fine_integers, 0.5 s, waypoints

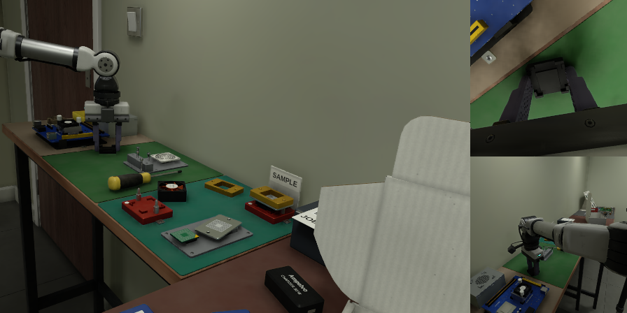R 699 0 15, 0 -1 -100, 66 -75 0, 43. Camera -173 -714 359, 89 34 -30, 39 -92 9
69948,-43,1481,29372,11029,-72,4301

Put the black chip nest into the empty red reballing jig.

68448,-1738,8947,28886,12221,-43,3810
